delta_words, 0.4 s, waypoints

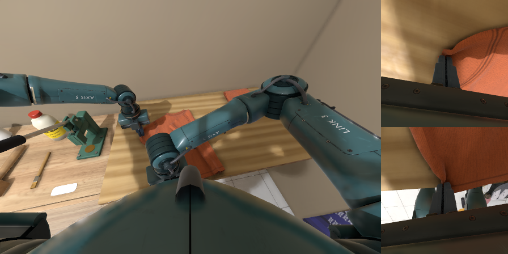R -64 451 144, -1 100 0, 94 1 34, 2. L -231 466 371, -1 100 1, 96 1 29, 1. Base. Head 0 49. Camera 1271, 0 75 66, 100 0 0

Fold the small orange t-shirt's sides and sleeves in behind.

R right 1 up 2 away 1 tipleft 1 close 2 L right 3 up 3 ccw 1 tipleft 1 close 1 B500500500
